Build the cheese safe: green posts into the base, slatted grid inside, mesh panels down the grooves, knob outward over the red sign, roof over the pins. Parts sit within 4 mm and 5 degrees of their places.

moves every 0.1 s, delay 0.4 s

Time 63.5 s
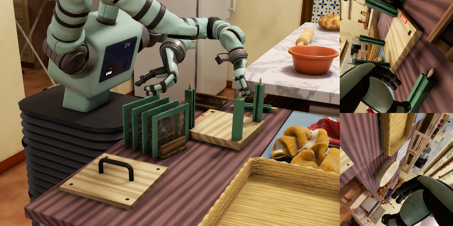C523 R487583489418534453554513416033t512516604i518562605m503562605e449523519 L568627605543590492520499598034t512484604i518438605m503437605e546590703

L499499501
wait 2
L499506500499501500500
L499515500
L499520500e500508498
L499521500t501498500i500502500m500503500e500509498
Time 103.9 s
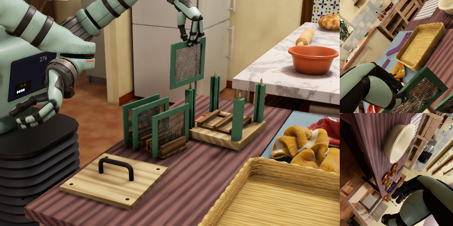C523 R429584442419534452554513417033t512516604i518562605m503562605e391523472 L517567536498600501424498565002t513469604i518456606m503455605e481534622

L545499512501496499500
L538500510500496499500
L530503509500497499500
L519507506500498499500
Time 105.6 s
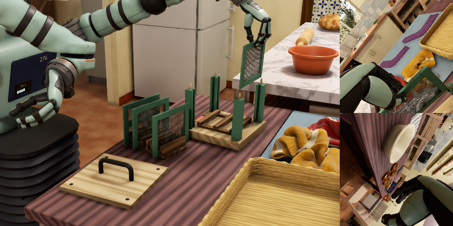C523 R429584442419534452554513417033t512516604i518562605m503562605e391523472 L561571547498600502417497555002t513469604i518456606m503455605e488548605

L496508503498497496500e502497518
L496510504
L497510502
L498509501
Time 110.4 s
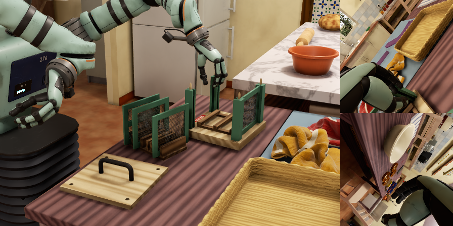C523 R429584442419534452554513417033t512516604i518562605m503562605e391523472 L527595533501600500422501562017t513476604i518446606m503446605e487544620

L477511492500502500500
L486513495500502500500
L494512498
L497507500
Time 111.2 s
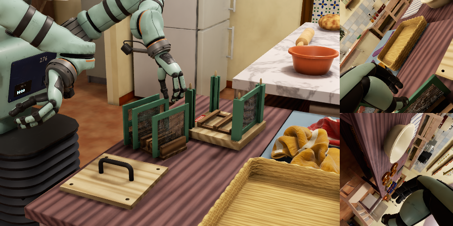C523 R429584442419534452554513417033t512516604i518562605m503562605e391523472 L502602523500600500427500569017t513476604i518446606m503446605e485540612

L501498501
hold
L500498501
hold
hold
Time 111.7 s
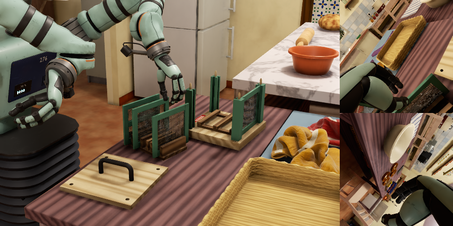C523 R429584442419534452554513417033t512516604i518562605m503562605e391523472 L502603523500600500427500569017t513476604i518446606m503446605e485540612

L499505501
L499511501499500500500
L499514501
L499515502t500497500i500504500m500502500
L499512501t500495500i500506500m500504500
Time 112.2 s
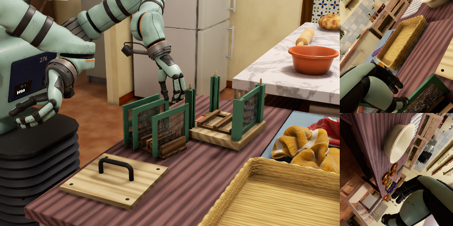C523 R429584442419534452554513417033t512516604i518562605m503562605e391523472 L502603523500600500427500569017t513476604i518446606m503446605e485540612

L499508501t500495500
L499504501t500495500i500506499m500504500
Lt500496500i500506500m500504500
Lt500496500i500506500m500504500
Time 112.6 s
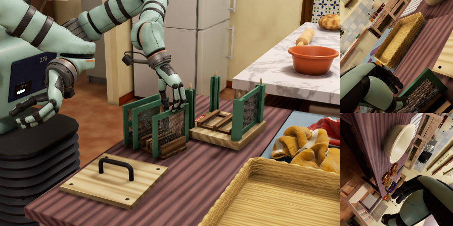C523 R429584442419534452554513417033t512516604i518562605m503562605e391523472 L502610523500600500427500569015t513474604i518447606m503447605e486543611

Lt500501500i499500500m500505500
Lm500505500
Lm500505500
Lt500492498i500506498m500500499
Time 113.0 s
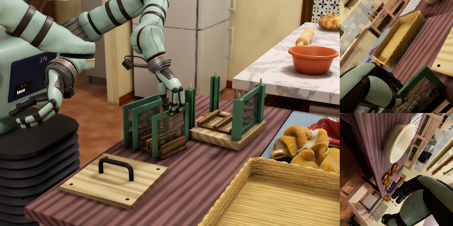C523 R429584442419534452554513417033t512516604i518562605m503562605e391523472 L502612523500600500427500569004t513470605i518454606m503452605e487544611

Lt501487497i500509498
L499497501t501485495i499510497m501501498
L499491501t501487496i499509497
L499484501
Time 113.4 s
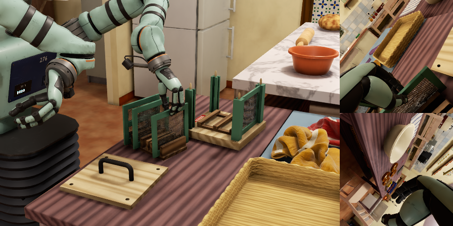C523 R429584442419534452554513417033t512516604i518562605m503562605e391523472 L502611523500600500427500569005t513472605i517454605m503456606e487544611

L499480501t501489496
L499476501
L499470501
L499465501
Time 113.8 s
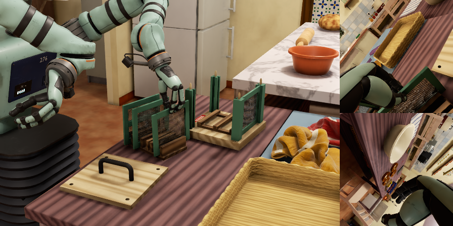C523 R429584442419534452554513417033t512516604i518562605m503562605e391523472 L502609523500600500427500569002t513469605i517455606m504454605e487543611

L499458501e490485501
L500451501500498500500
L503452503500494500500
L506458505500489500500
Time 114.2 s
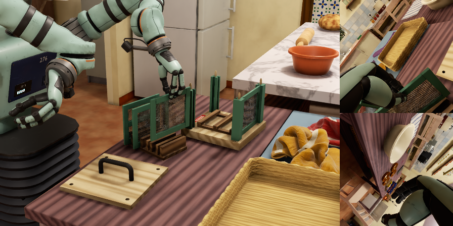C523 R429584442419534452554513417033t512516604i518562605m503562605e391523472 L502598523500600499427500569002t513469605i518456606m504454605e485540613

L509472507500485500500
L510486507500483500500
L510493508500482500500
L510495508500482500500
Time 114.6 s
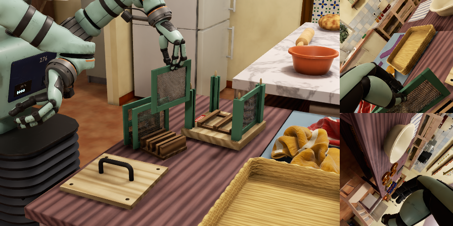C523 R429584442419534452554513417033t512516604i518562605m503562605e391523472 L503578524500600499423500564002t513469605i518456606m504454605e480532614

L510496508500482499500
L511497508501482499500
L511496508500482500500t503489496i499509496
L510496508500482500500
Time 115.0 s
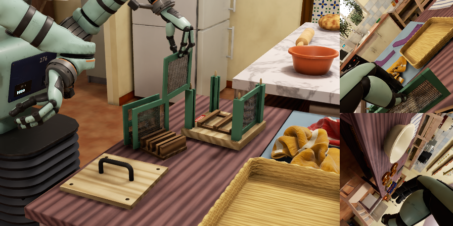C523 R429584442419534452554513417033t512516604i518562605m503562605e391523472 L508572527499600499409499542002t513469605i518456606m504454605e475528612

L510496508500482500500
L510496508500482500500e499502486
L510496508500482500500e501504486
L510496508500482500500e502506486
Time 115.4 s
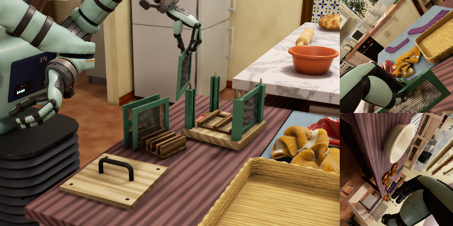C523 R429584442419534452554513417033t512516604i518562605m503562605e391523472 L514571530499600499401499511002t513469604i518456606m504454605e472525607

L510496508500482500500e503508485
L511496508500482500500e502508485
L511496508500482500500e503509484
L510496508500482500500e503510484
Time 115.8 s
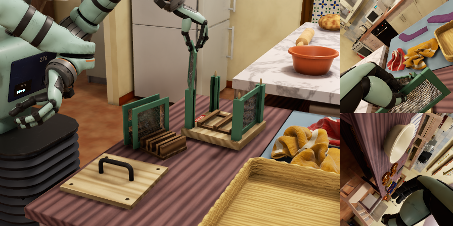C523 R429584442419534452554513417033t512516604i518562605m503562605e391523472 L519570533499600499401499483002t513469604i518456605m504454605e471525602

L509496508501482500500e502511482
L510496508501482500500e504514481
L510496508500482500500
L510497509500483500500
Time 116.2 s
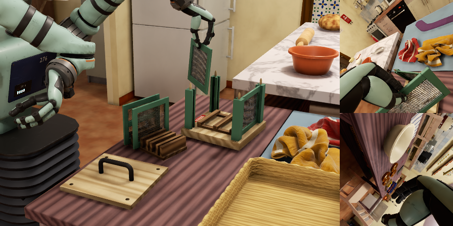C523 R429584442419534452554513417033t512516604i518562605m503562605e391523472 L524569536499600498410498456002t513469604i518456605m504454605e472528596

L510496508500483499500
L509497508500484499500e504519478
L507499507500486500500e504521480
L506502506500489500500e503520481
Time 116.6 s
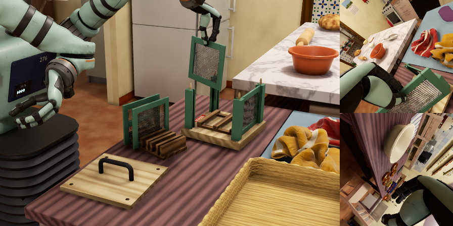C523 R429584442419534452554513417033t512516604i518562605m503562605e391523472 L529568539498600498423498436002t513469604i518456605m504454605e472532591

L504505505500492499500
L501508504500495500500
L499505503
hold
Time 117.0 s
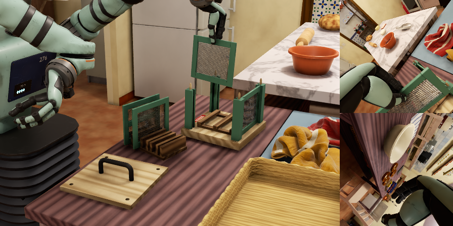C523 R429584442419534452554513417033t512516604i518562605m503562605e391523472 L533568542499600498440498420002t513469604i518456605m504454605e473537583

L498499502500500499500
hold
hold
hold
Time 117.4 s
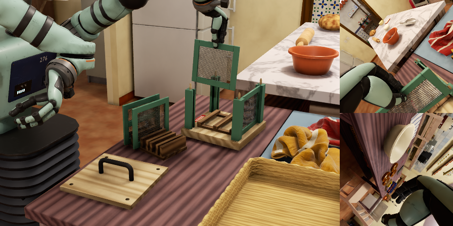C523 R429584442419534452554513417033t512516604i518562605m503562605e391523472 L534570542499600498445498416002t513469604i518456605m504454605e474541580

hold
L498499503
hold
L498499503
hold
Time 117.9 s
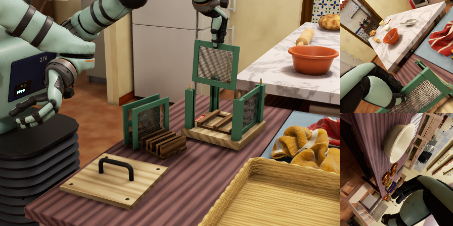C523 R429584442419534452554513417033t512516604i518562605m503562605e391523472 L534570542500600498445498416002t513469604i518456605m504454605e474541581

hold
hold
L497502501502498499500
L497504501503496497500
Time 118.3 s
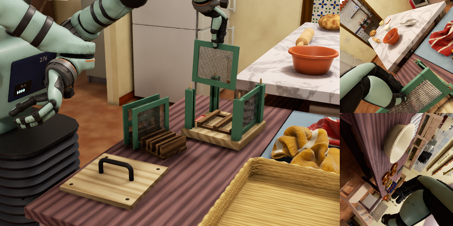C523 R429584442419534452554513417033t512516604i518562605m503562605e391523472 L534571543500600498445498416002t513469604i518456605m504454605e474540581

L498504500503495497500
L497504500503496497500
L497507501502498498500
L498509502
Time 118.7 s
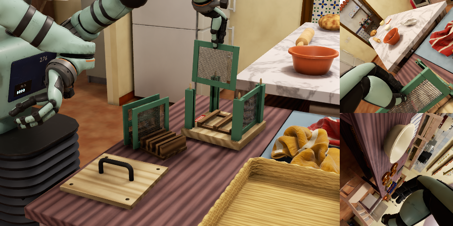C523 R429584442419534452554513417033t512516604i518562605m503562605e391523472 L534572543501600500447500415002t513469604i518456605m504454605e473541580

L499509503
L499506503
L498504502
L498503501t503489497i499510496
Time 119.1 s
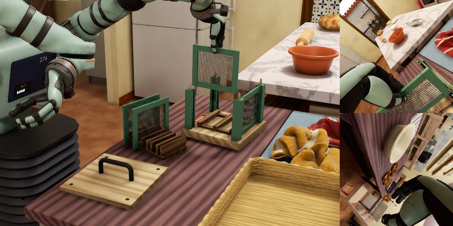C523 R429584442419534452554513417033t512516604i518562605m503562605e391523472 L533574542504600504451505413002t513469604i518456605m504454605e473542579

hold
hold
L499499502
hold
